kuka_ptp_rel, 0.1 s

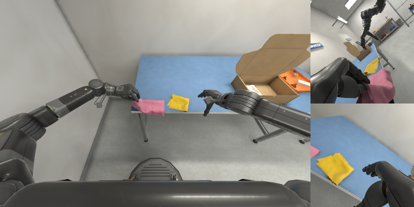R joints 53 74 -64 133 39 -63 68, 415 -261 920, 9 10 -99, 100 -1 9, 96, tips 15 -12 123, 21 105 124, 4 106 125, -13 107 122, -28 104 102. L joints 56 48 -69 83 -38 52 87, 476 110 888, 9 -57 -82, 1 82 -57, 0, tips 14 -42 125, 26 -48 125, 3 -50 127, -13 -47 122, -28 -49 109. Torso joints 299. Base. Head 0 52. Camera 84 0 1381, 59 0 -81, 0 -100 0

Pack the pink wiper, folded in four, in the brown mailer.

L: PTP_REL {A1 3.05, A2 -0.71, A3 -2.80, A4 1.37, A5 -3.65, A6 -1.39, A7 4.63}
L: GRIP(0.2)
L: SET_thumb({thumb_x 0.3, thumb_y -1.4, thumb_z -0.6})
